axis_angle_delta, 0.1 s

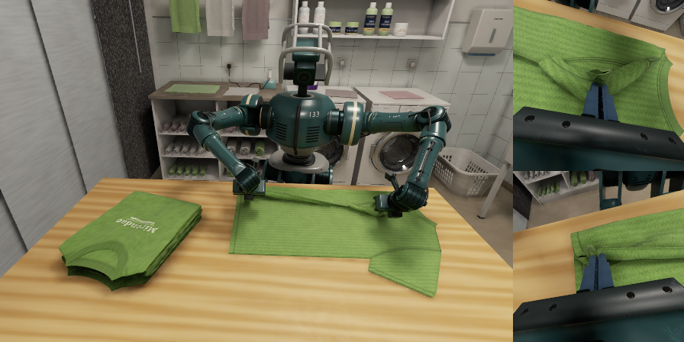R 365 -135 33, -72 -15 -67, -21 98 0, 2. L 351 336 37, -71 -14 -69, -20 98 0, 4. Base. Camera 1283 101 621, -86 -20 -46, -23 97 2

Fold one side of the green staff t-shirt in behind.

right position: 0.3 0.0 0.0; gripper: 0.0
left position: 0.4 0.1 0.1; rotation: -0.45 -0.89 0.01 0.5; gripper: 0.0
base: 0.0 0.0 0.0
